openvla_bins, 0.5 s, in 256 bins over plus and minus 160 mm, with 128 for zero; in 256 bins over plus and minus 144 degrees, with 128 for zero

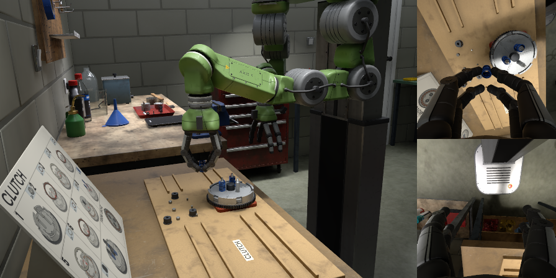R 211 20 1336, 4 96 26, 38 22 -90, 126, tips 18 -74 147, 18 74 147, -18 74 147, -18 -74 147. L -16 66 915, 3 97 26, 100 -1 -5, 13, tips 18 14 147, 18 -15 147, -18 -10 145, -18 9 145. Base. Camera 430, -4 -96 -26

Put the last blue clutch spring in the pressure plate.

129 128 128 128 128 128 255 128 128 128 128 128 128 128 128 128 128 128 128 196 137 127 127 114 124 0 128 128 128 128 128 128 128 128 128 128 128 128 128 128 128
